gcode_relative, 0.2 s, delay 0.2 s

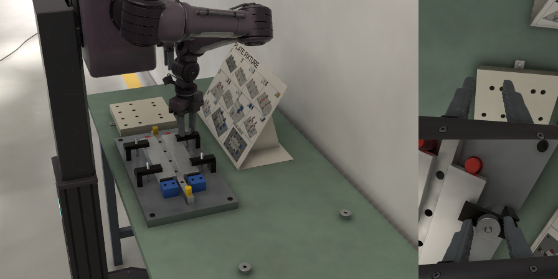R 254 53 92, 0 0 -100, 87 49 0, 38. L 300 412 166, 0 0 -100, 0 -100 0, 36. Base. Camera -199 -1433 963, 29 81 -50, 94 -33 0

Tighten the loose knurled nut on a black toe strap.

T1 G91 G1 X0.3 Y0.1 Z-0.7 A0.0 B0.0 C24.5 S37.9
